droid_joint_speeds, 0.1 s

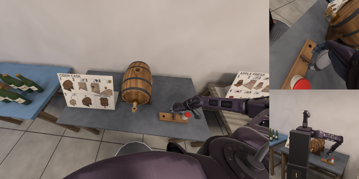R joints 69 79 -120 98 -69 26 111, 316 -354 97, -9 -18 -98, 42 89 -21, 36, tips 13 15 104, 20 64 105, 5 64 105, -8 34 56, -18 33 50. Torso joints 782. Base. Camera 123 -15 734, 58 -9 -81, -15 -99 0

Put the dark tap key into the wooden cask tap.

[-0.02, -0.01, 0.00, -0.01, 0.01, -0.02, -0.01, 0.55, 0.000, 0.000, 0.000, 0.000, 0.000, 0.000, 0.000, 0.000, 0.000, 0.000, 0.000, 0.000, 0.000, 0.000, 0.000, 0.000, 0.000, 0.000, 0.00]
